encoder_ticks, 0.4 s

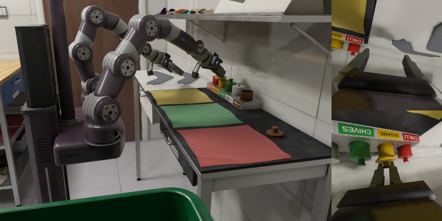R joints -24 30 -1 87 -1 10 1, 633 69 956, 75 33 -58, -41 91 -1, 18. L joints 13 -19 32 116 -9 -4 9, 483 283 934, 80 17 -58, -21 98 0, 94. Torso joints 485. Base. Camera 1 -1149 1208, 27 91 -31, 96 -29 0
1772,2384,2037,3033,2037,2160,2056,18,2193,1832,2408,3368,1942,2008,2151,94,485,0,0,2048

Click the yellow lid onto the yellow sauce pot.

1769,2458,2020,2935,2035,2196,2059,0,2193,1832,2407,3370,1941,2008,2152,94,485,0,0,2048
